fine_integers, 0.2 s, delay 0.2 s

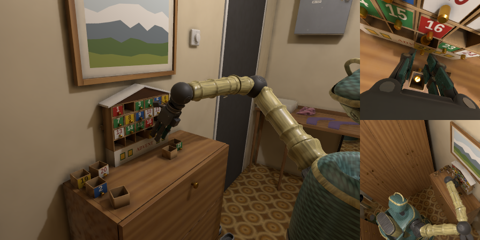R 740 -184 101, 48 -14 -87, -28 -96 0, 29. Camera 368 634 468, 30 -90 -32, -94 -33 3
73968,-18402,10075,29329,-4218,7855,2926

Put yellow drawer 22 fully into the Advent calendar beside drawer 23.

76284,-19133,10018,29337,-4217,7826,2928
